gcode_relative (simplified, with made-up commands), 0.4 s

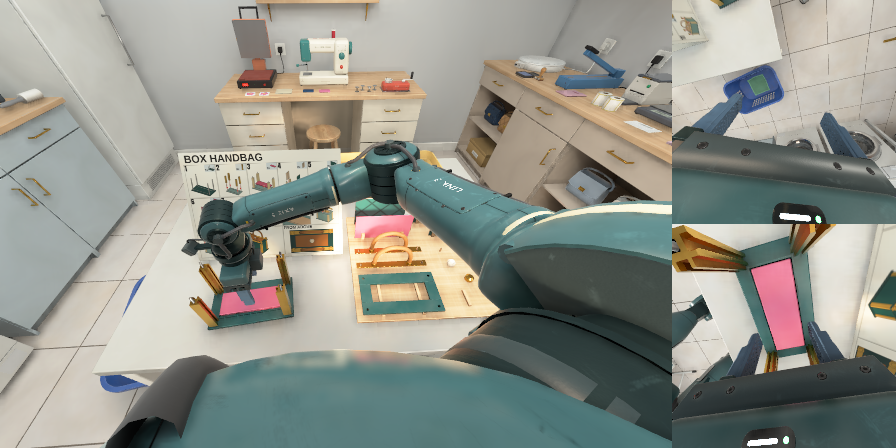R 447 -6 84, 0 1 -100, 94 -34 0, 65. L 475 377 426, 0 0 -100, -61 79 0, 110. Base. Head -29 46. Camera 100 -39 586, 61 -34 -72, -49 -87 0

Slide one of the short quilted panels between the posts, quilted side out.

T1 G91 G1 X-0.8 Y-7.6 Z70.1 A0.0 B0.2 C-0.2 S64.7
